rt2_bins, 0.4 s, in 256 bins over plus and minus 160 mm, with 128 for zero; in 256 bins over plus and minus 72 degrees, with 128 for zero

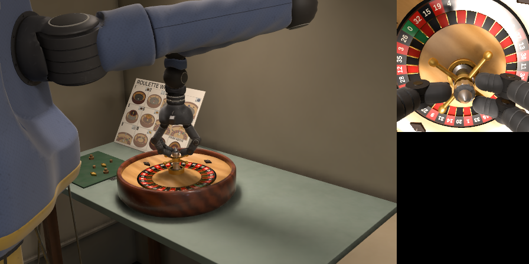R 593 -305 131, -1 3 -100, -5 100 3, 25, tips 0 -24 158, 15 23 160, -15 23 161. Base. Camera -903 -731 716, 93 22 -31, 22 -98 -3

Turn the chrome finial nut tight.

0 129 129 128 128 128 202 214 128 128 128 128 128 128 128 128 128 128 128 128
